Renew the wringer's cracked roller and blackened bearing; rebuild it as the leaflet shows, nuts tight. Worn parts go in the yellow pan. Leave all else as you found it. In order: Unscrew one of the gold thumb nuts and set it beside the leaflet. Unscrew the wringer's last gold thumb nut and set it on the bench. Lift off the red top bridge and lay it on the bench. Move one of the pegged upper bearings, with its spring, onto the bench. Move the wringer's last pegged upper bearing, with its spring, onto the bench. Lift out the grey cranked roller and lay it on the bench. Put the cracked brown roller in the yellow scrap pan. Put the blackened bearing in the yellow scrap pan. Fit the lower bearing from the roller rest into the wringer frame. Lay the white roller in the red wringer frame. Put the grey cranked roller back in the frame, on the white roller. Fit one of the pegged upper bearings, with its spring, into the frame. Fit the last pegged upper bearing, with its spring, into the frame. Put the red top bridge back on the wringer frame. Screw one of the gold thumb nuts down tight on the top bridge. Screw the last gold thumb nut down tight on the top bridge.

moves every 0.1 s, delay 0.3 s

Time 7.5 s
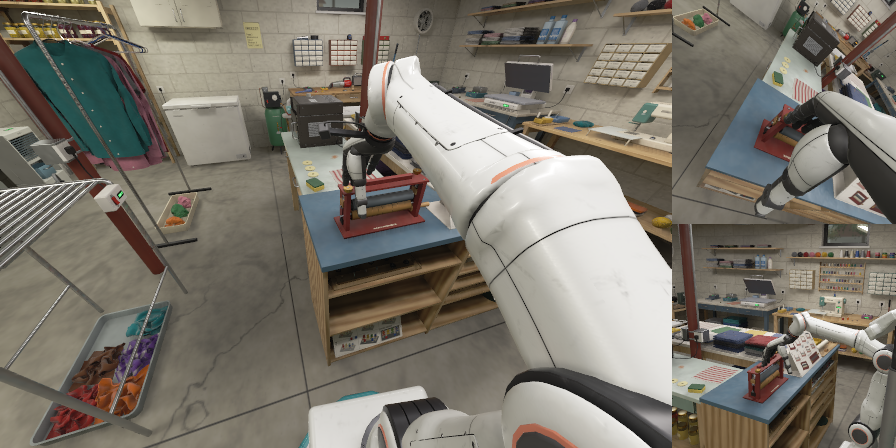C538 R515579382500600500485500599137t521485675i530648677m506649678r482650673l460647646e538537250

hold
R500497500
R500492500e500492500
R501485499e500484499
R501478499e500479500
R500474499e500479501
R500474500e500479501
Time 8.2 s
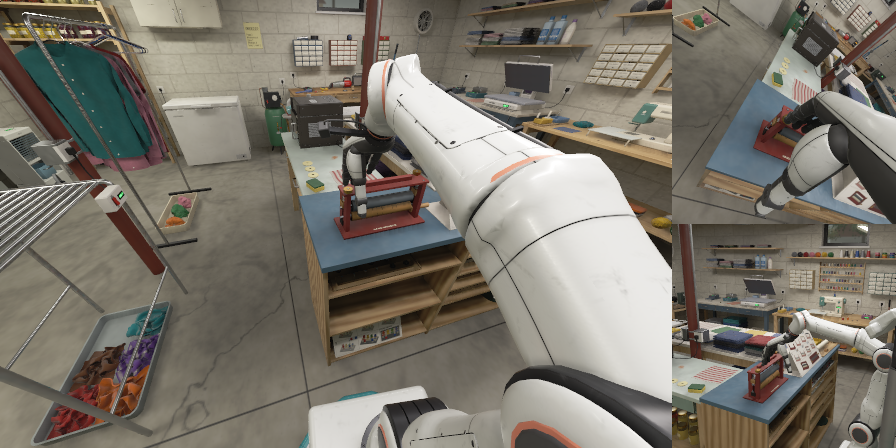C538 R515579382500600500485500599137t521485675i530648677m506649678r482650673l460647646e538538250

R501478500e500479501
R501480500e500480500
R500480500e500480500
R500479500e500480500
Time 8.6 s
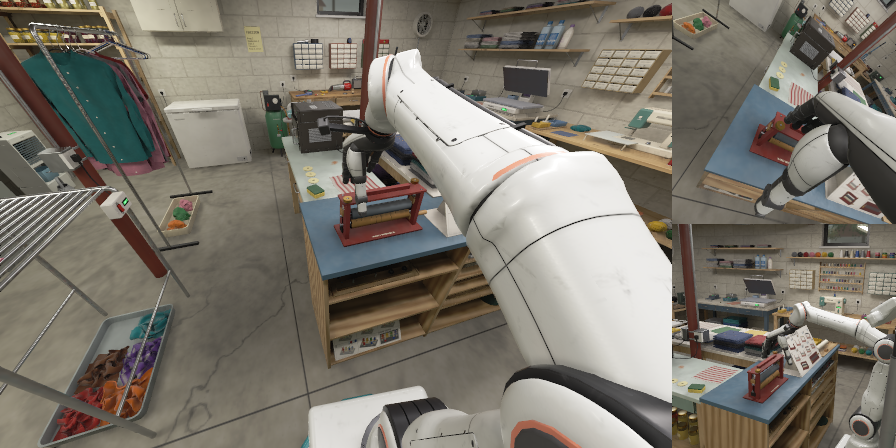C538 R515577382500600500485500599137t521485675i530648677m506649678r482650673l460647646e538538250

R501480499e500480500
R501481499e500480499
R500483500e500480499
R500488500e500483499
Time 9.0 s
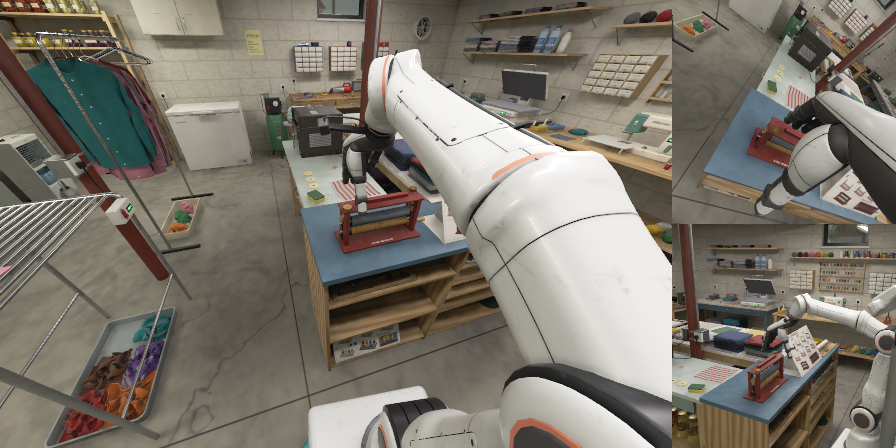C538 R515578382500600500485500599137t521485675i530648677m506649678r482650673l460647646e538538251

hold
hold
hold
hold
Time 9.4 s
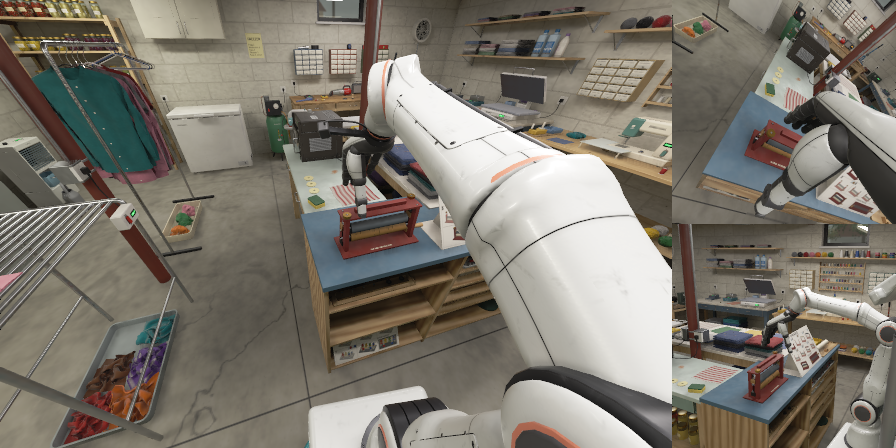C538 R515579382500600500485500599137t521485675i530648677m506649678r482650673l460647646e538537250

hold
B501499500
B503493500
B507483500
B512471500
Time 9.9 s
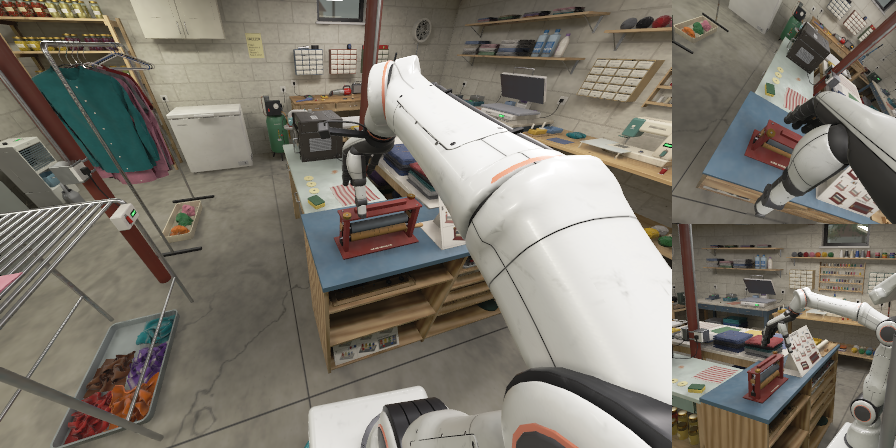C538 R515579382500600500485500599137t521485675i530648677m506649678r482650673l460647646e538537250

B517462499
B520454499
B522449499
B524443499
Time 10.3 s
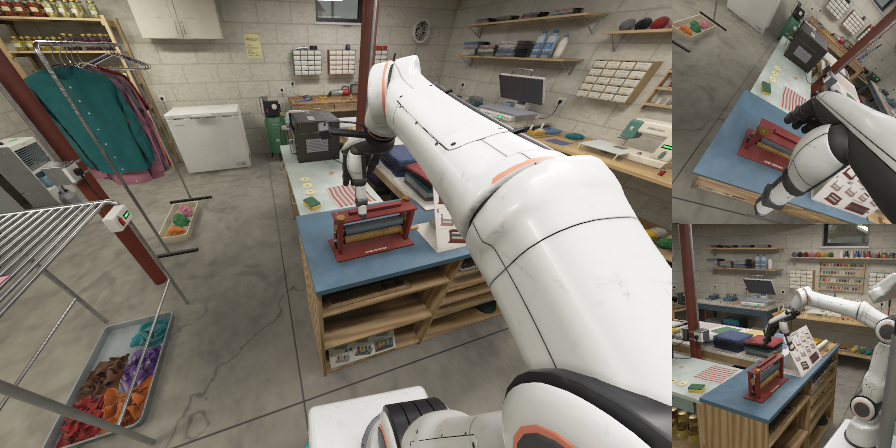C538 R516579382501600500485500599137t521484675i530648677m506649678r482650673l460647646e536537249

B525442499
B526441500
R501500500 B525443500
B523446499
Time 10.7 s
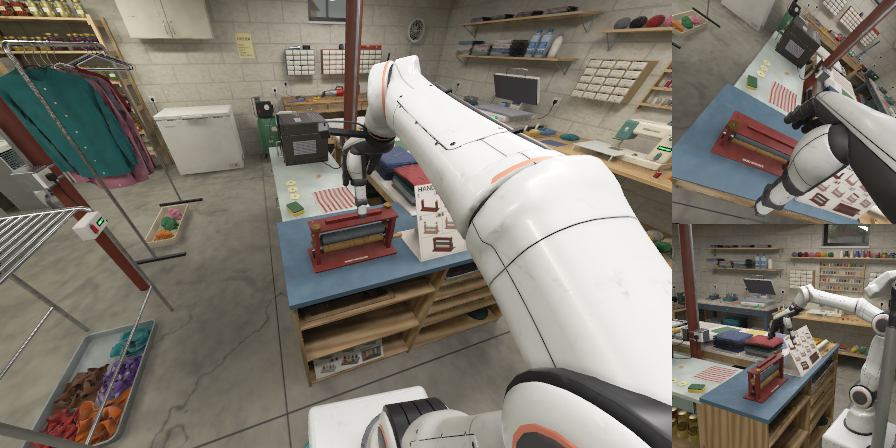C538 R515579382500600500485500599137t521484675i530648677m506649678r482650673l460647646e535537248

B520453499
B517461499
B514469500
B510479500
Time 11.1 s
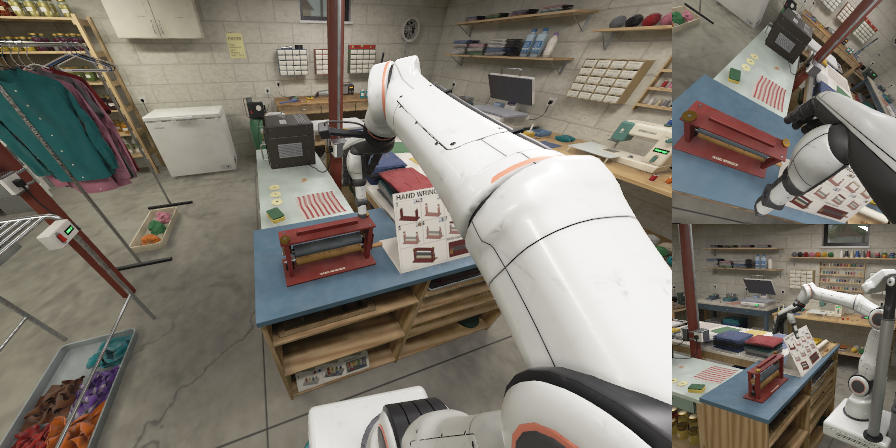C538 R515579382500600500485500599137t521484675i530648677m506649678r482650673l460647646e535537248

B504490500
hold
hold
hold
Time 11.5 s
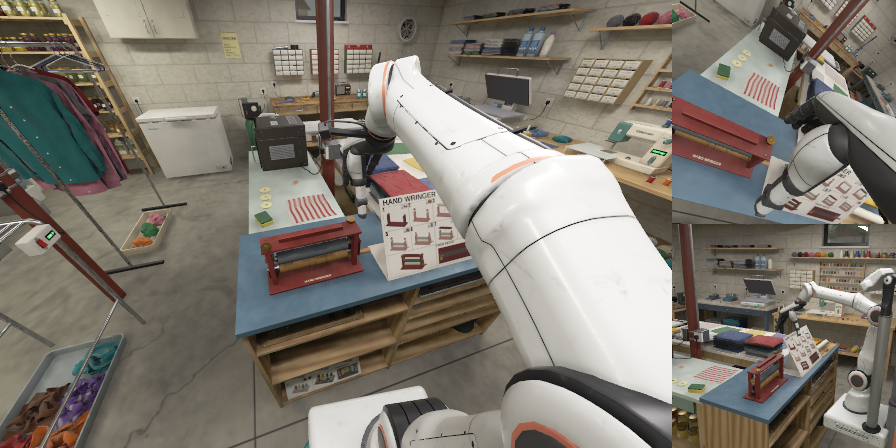C538 R515580382500600500485500599137t521484675i530648677m506649678r482650673l460647646e536537249

hold
hold
hold
hold
Ri498500500m500486500r500495501
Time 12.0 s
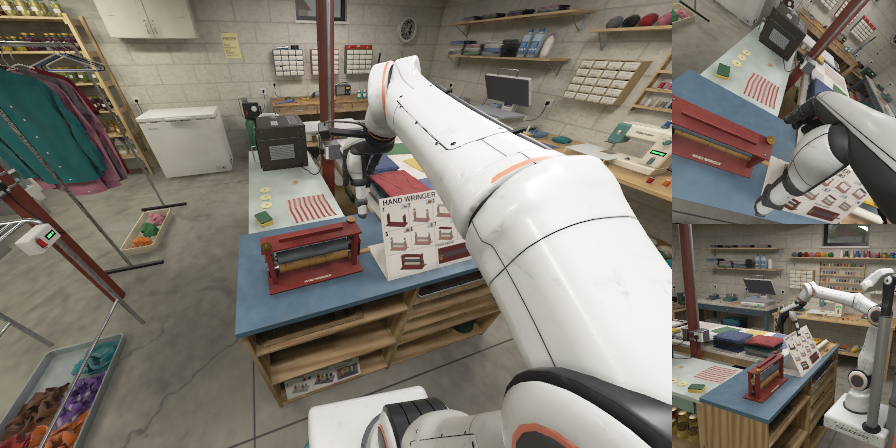C538 R515579382500600500485500599137t521484675i530648677m506649678r482650673l460647646e538537250

Ri495500500m500451489r500467498l502482507
Ri493500499m502424457r502420471l506440504
Ri494500499m503436437r503420436l510414471
Rm504470451r502454431l507437435
Rr501491459l503475443
Rm500498491r501500485l500501475
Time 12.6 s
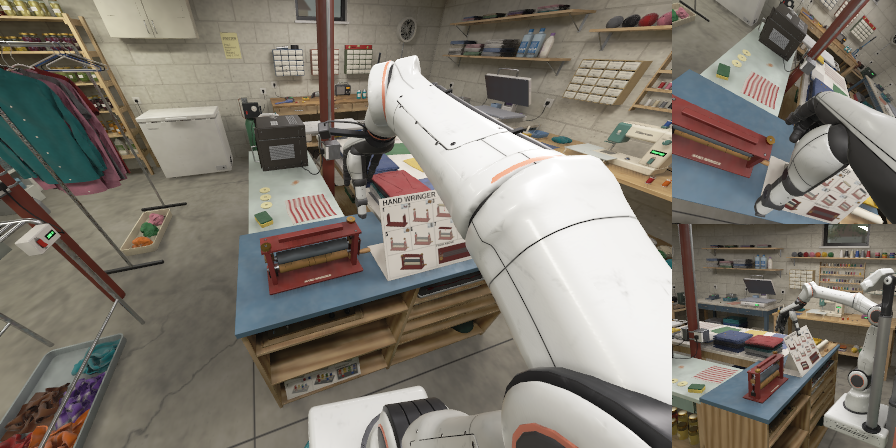C538 R515579382500600500485500599115t521485675i525648677m505592661r483602667l463618655e538537250

Rm500500493r501501495l501500495
Rm500500495r500500497l501500497
hold
Rl501500497
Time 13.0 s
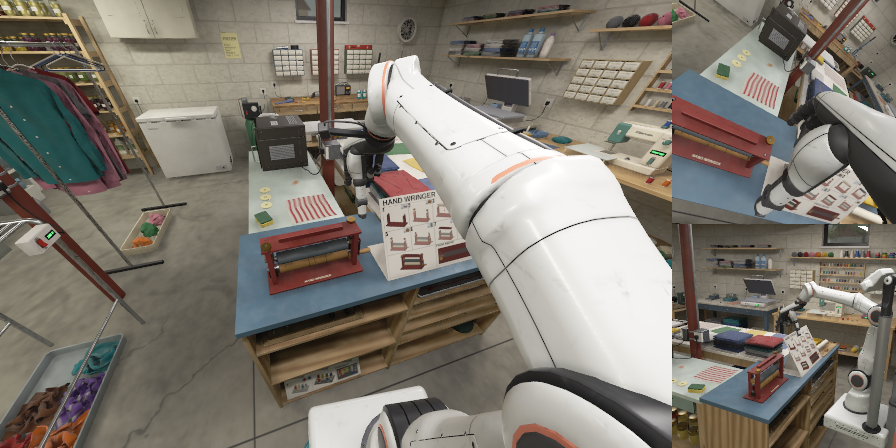C538 R515579382500600500485500599100t521484675i521648676m509562611r485558597l469555590e538537250

Rl500501498
hold
hold
hold
hold
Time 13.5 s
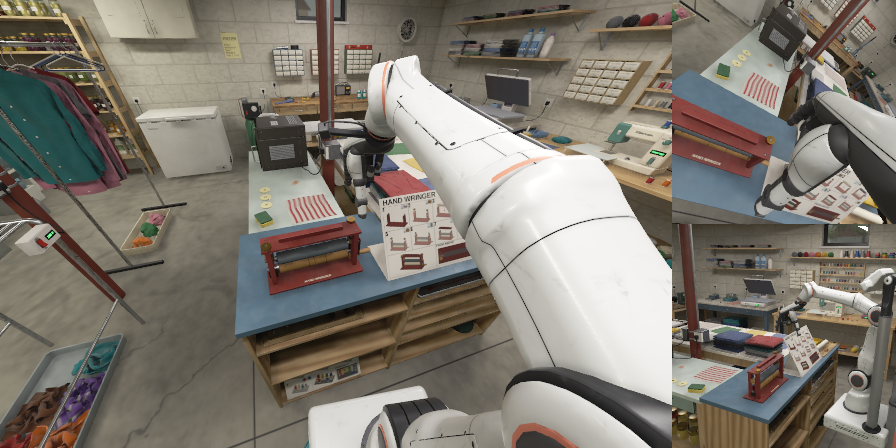C538 R515579382500600500485500599100t521484675i521648676m509562606r485557594l469556585e538537250

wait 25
R501510514501506500500t500505501i500487502
R502522531501513500500t500511501i500482502
R502534544501518500500t500512501i500484501
R502538550502520500500t500513500i500487500
R501541548503521500500t500512500i500487500
R501541540503521499500t500512500i500487500
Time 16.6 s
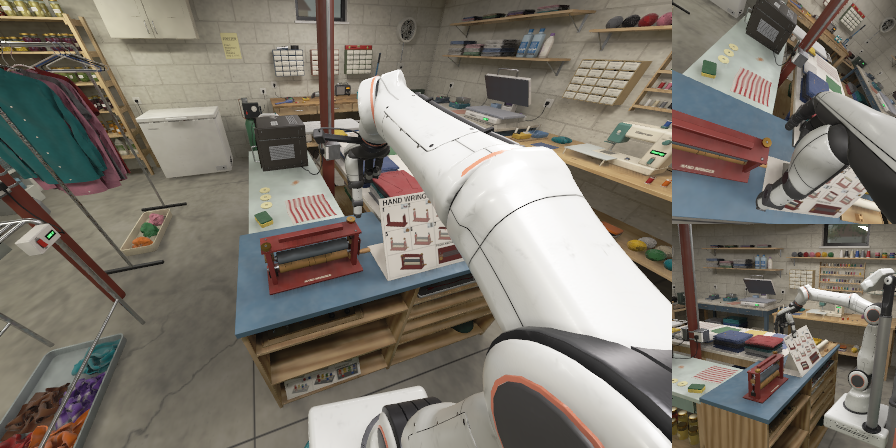C538 R516586391500600500498500600083t522493677i521632678m509562606r485557594l469556585e537536255

R500541524503518499500t500513500i500487500
R500537509503514499500t500512500i500488500
R500522500503508499500t500511500i500488500
Rt500510500i500495500
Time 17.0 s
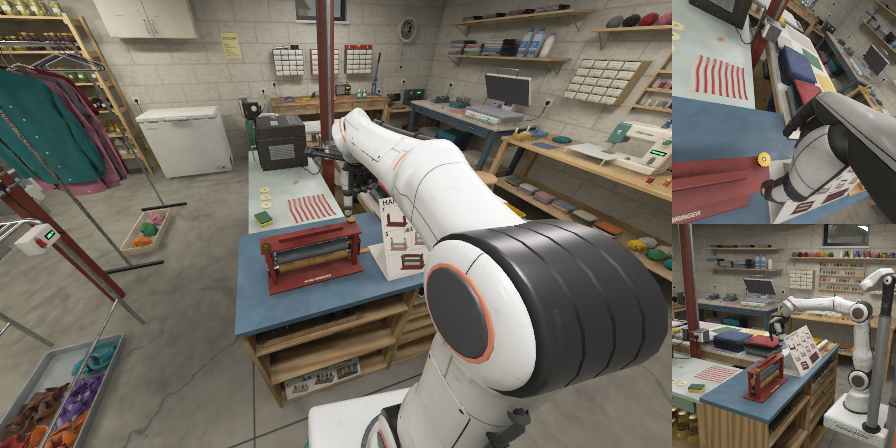C538 R516601408500600501526499597062t522507677i521617678m509562606r485557594l469556585e534536273

R501499499t500510500i500495500
Rt500510500
Rt500509499i501487498m500500498r500500498l501500498
Rt499500500i500499500m499500500r500500499l501500499
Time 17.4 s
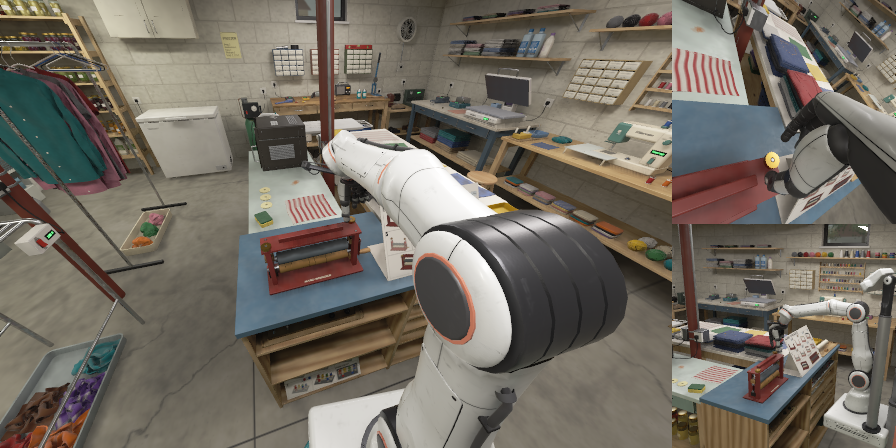C538 R516612411502600504539496592040t522522677i522604678m509562605r485557594l469556585e533537277

Rt500504500i500497500m500500501
R501499498t500500501i499505501r500500501l500500501
Rt500501500
hold
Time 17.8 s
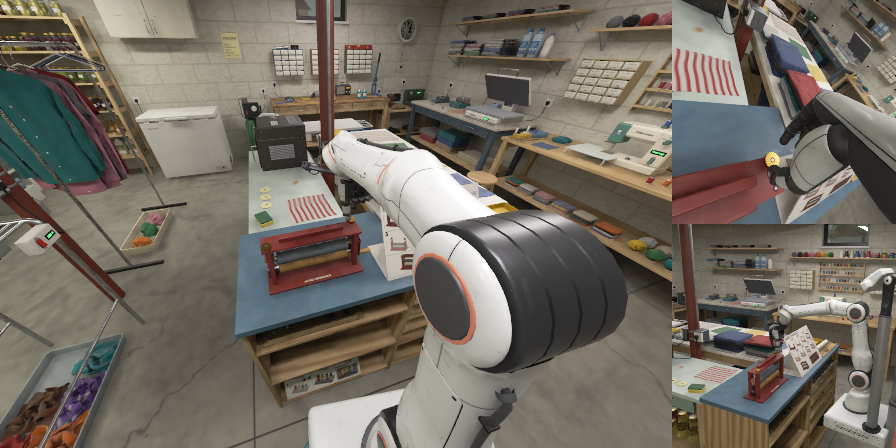C538 R517612411502600504538495592028t521531676i522597678m509562605r486557593l470556584e533537277

hold
hold
R501509499
R502518498500501501500
R502519498
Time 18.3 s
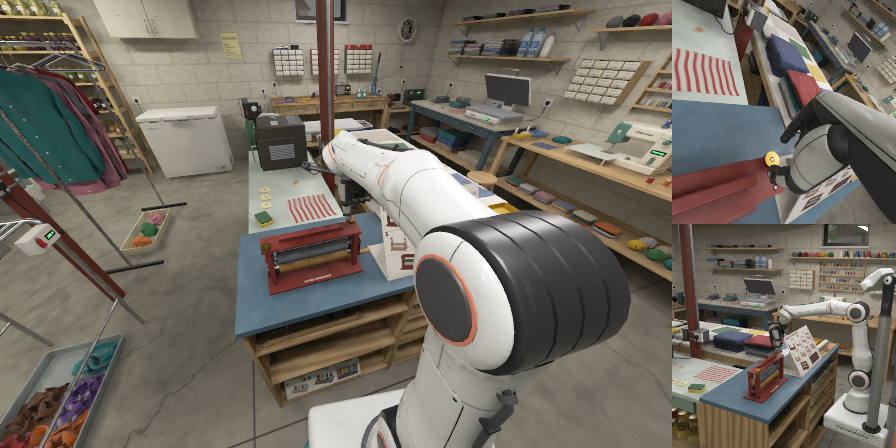C538 R517612411502600504538495592028t521532677i522600678m509562606r486557594l469555585e533537276

R501512498
R500510499
R500509499
R501508499
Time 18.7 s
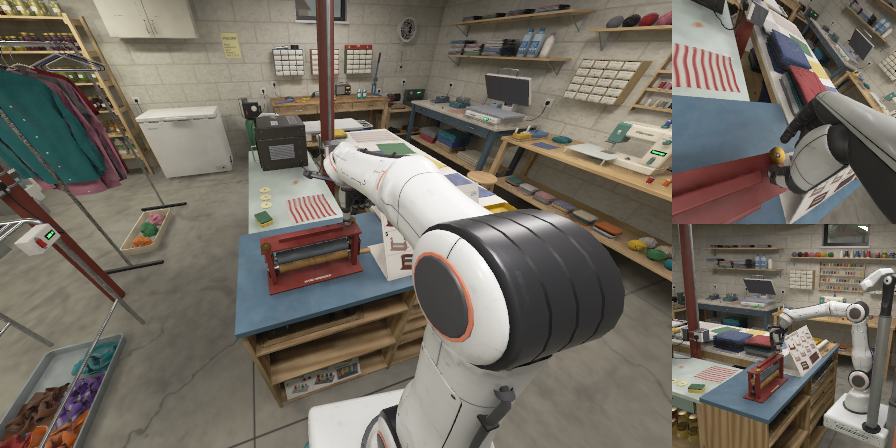C538 R517619411501600504539496592028t521532677i522600678m509562606r486557594l469555585e533537277

hold
Rt501499501
hold
R501507499
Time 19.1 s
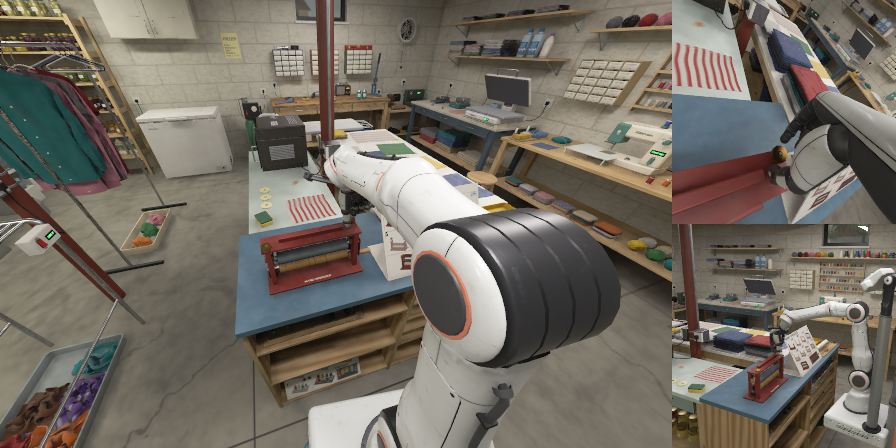C538 R517620411500600504539496592027t521533676i522600678m509562606r486557594l469555585e532537278

R500503499
R499498498t501502501i500497500
Rt501504500i500495500
R500498499t500506500
Rt500506500i500495500
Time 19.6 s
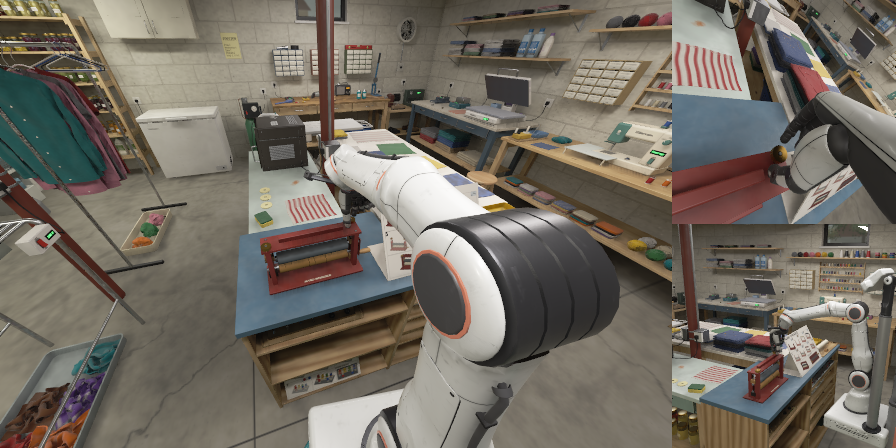C538 R517620411500600503539497592027t521533676i522600678m509562606r486557594l469555585e532537278

Rt500505500i500495500
Rt500505500i500495500
R501499499t500500499i500494500
Ri500494500
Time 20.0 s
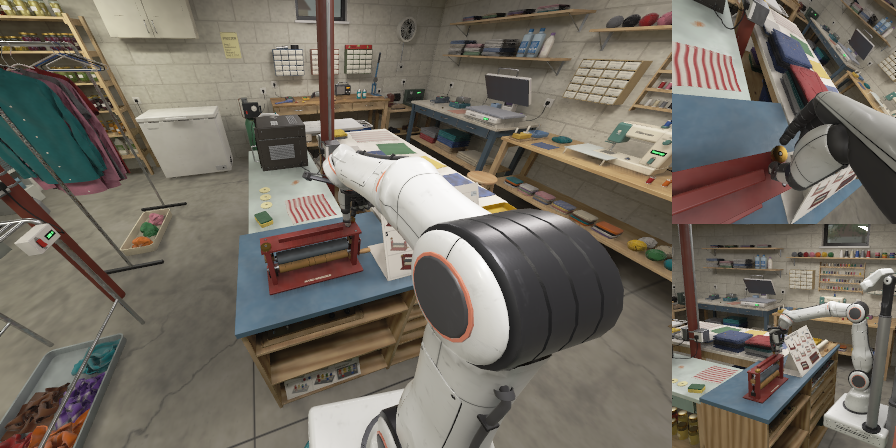C538 R516619410501600504539496592019t521539677i522595678m509562606r486557594l469555585e533537277

Rt500507498i500494498m500500499l501500499
Rt501519496i502485495m500500496r500500496l501501497
Rt501521495i502484494m500499495l501501496
Rt502516496i502487496m500500495r500500496l501501496
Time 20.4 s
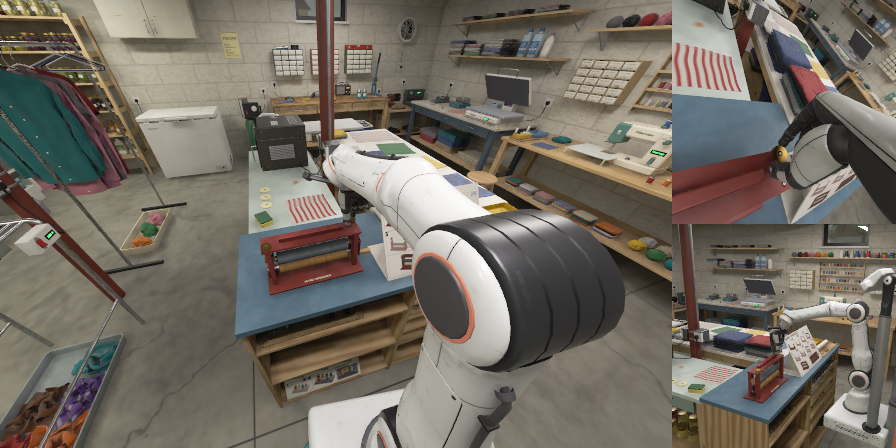C538 R516619410501600504539496592015t521539676i522590679m509562606r486557594l469555585e533537277

Rt501515496m500500495r500500496l501501496
Rm500500496r500501496
Ri502486496m500500496r500501496l500501497
Rt501516496m500500496r500501496l500501497
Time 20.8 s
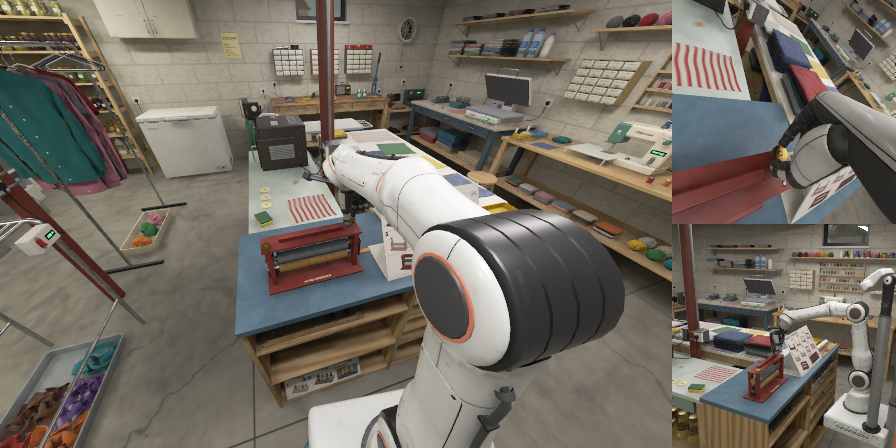C538 R516619410501600504539496592012t521542676i522589678m509562600r486557589l470557580e533537277

R501499499501499500500t501517496i502485496m500500496r500501496l500501497
R501499500501493500500t501518495i502484495m500500496r500501496l500501497
R501499500500485500500m500501496l500501497
R501499500500481500500t501521494i503480493r499502498
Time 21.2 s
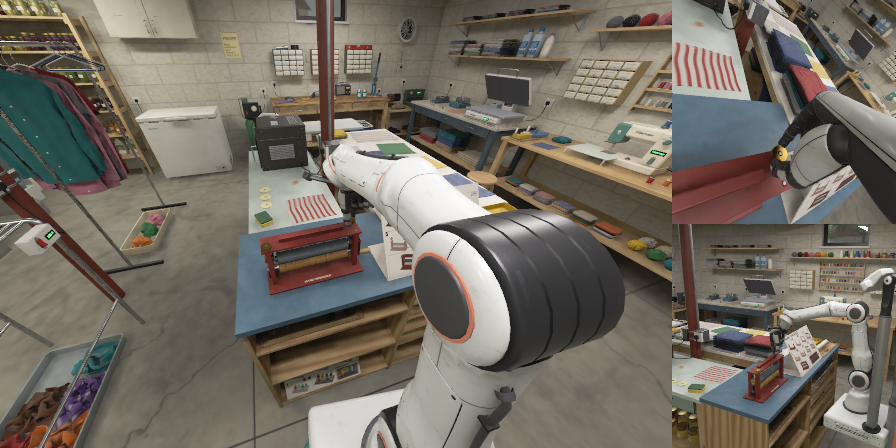C538 R516619410501600504539496592012t521542676i522589678m509562594r486558584l469558576e533537277

R501498500501481500500t501524493i504477492m500502498r499502498
R501498500501482500500t501527491i504475491
R501498500501482501500t501530490i505472490
R502498500501482501500t501531489i505471489
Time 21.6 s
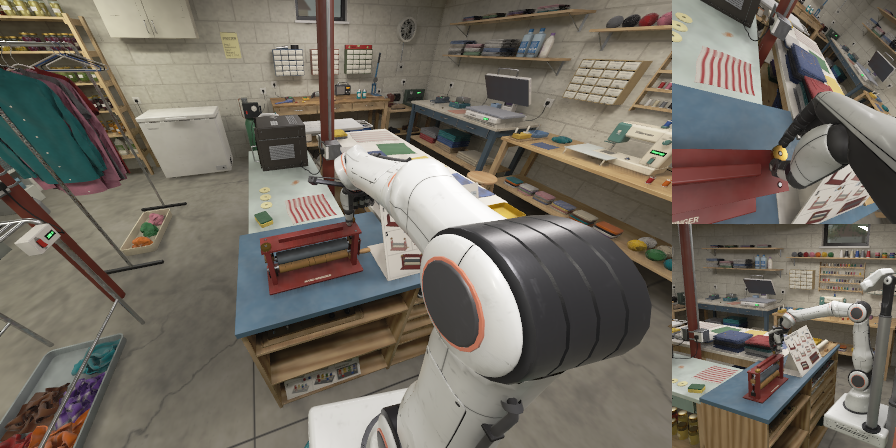C538 R516619410501600504517496598012t522543676i522589678m510563590r486560580l469559573e534536275

R502498500501482501500t501530490
R501498501501482501500
R501498501501482501500
R501498500500481501500
